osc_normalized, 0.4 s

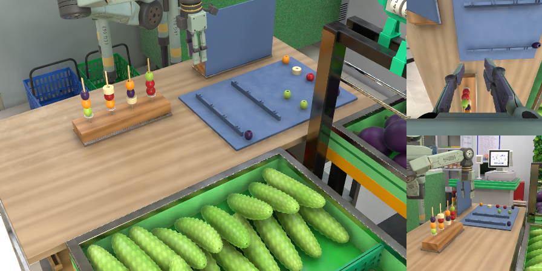R 590 100 188, 1 5 -100, 97 25 2, 41. Base. Camera 1928 -240 934, -76 21 -61, 27 96 -1

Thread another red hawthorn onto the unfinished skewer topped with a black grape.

[-0.030, 0.730, -0.187, 0.132, -0.003, -0.225, 0.31, 0.000, 0.000, 0.000]
